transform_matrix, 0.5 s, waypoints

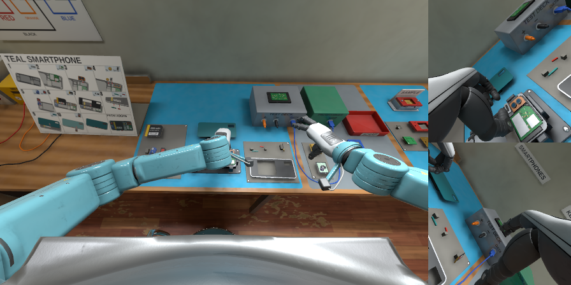R 434 -295 127, 43 -6 -90, 85 36 39, 96, tips 15 -12 123, 21 106 124, 4 106 125. L 442 -37 53, 6 -6 -100, -100 7 -6, 10, tips 17 -29 106, 17 -65 108, 6 -43 74. Base. Head 0 58. Camera 138 0 587, 53 0 -85, 0 -100 0
right matrix: -0.298 0.850 0.435 0.434 0.932 0.357 -0.058 -0.295 -0.205 0.388 -0.899 0.127; gripper: 0.096; thumb: 0.015 -0.012 0.123; index: 0.021 0.106 0.124; middle: 0.004 0.106 0.125
left matrix: -0.071 -0.996 0.059 0.442 -0.996 0.068 -0.059 -0.037 0.055 -0.063 -0.996 0.053; gripper: 0.010; thumb: 0.017 -0.029 0.106; index: 0.017 -0.065 0.108; middle: 0.006 -0.043 0.074
base: 0.000 0.000 0.000
head: 0.001 1.013

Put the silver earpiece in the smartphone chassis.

right matrix: -0.297 0.850 0.435 0.434 0.933 0.355 -0.057 -0.294 -0.203 0.389 -0.899 0.127
left matrix: -0.015 -0.988 -0.151 0.444 -1.000 0.015 0.003 -0.040 -0.001 0.151 -0.989 0.039; middle: 0.006 -0.043 0.075
head: 0.002 1.010
